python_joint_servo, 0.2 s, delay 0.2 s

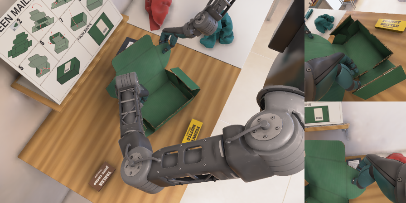R joints 66 52 -115 111 -8 -43 149, 486 -135 168, 19 56 -81, 94 -33 -1, 0, tips 15 40 123, 20 53 125, 2 50 123, -13 48 121. L joints 49 30 -82 81 63 -60 -60, 488 121 90, 25 36 -90, 26 87 42, 25, tips 15 -27 124, 24 -67 126, 6 -67 126, -10 -40 66. Torso joints 553. Base. Camera 161 483 1138, 23 -36 -91, -88 -47 -4
right.servo_j([1.151, 0.904, -2.006, 1.932, -0.137, -0.751, 2.594])
right.gripper.move(0.000)
right.move_thumb(0.015, 0.040, 0.123)
right.move_index(0.020, 0.053, 0.125)
right.move_middle(0.002, 0.050, 0.123)
right.move_ring(-0.013, 0.048, 0.121)
left.servo_j([0.848, 0.532, -1.423, 1.417, 1.107, -1.046, -1.053])
left.gripper.move(0.025)
left.move_thumb(0.015, -0.027, 0.124)
left.move_index(0.024, -0.067, 0.126)
left.move_middle(0.006, -0.067, 0.126)
left.move_ring(-0.010, -0.040, 0.066)
torso.move(0.553)
base.move(0.000, 0.000, 0.000)

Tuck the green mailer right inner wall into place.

right.servo_j([1.151, 0.904, -2.006, 1.932, -0.139, -0.753, 2.594])
right.move_thumb(0.015, 0.066, 0.111)
right.move_index(0.019, 0.031, 0.114)
right.move_middle(0.005, 0.042, 0.118)
right.move_ring(-0.012, 0.047, 0.121)
left.servo_j([0.818, 0.500, -1.429, 1.341, 1.102, -1.000, -1.091])
left.gripper.move(0.026)
left.move_thumb(0.015, -0.026, 0.124)
left.move_index(0.023, -0.067, 0.126)
